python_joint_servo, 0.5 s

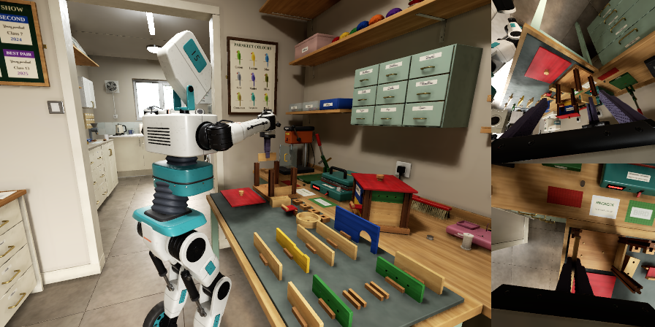R joints 99 6 -89 41 -86 98 68, 611 -99 1009, 0 0 -100, -53 -85 0, 8. L joints 126 60 -118 104 141 -54 -48, 479 137 1095, 17 -71 -68, 97 23 0, 128. Torso joints 349. Base. Camera -559 -839 1240, 77 60 -20, 62 -79 0
right.servo_j([1.732, 0.104, -1.556, 0.715, -1.495, 1.712, 1.180])
right.gripper.move(0.008)
left.servo_j([2.207, 1.041, -2.067, 1.822, 2.455, -0.937, -0.829])
left.gripper.move(0.128)
torso.move(0.349)
base.move(0.000, 0.000, 0.000)

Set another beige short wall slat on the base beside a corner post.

right.servo_j([1.711, 0.115, -1.561, 0.740, -1.502, 1.690, 1.192])
right.gripper.move(0.000)
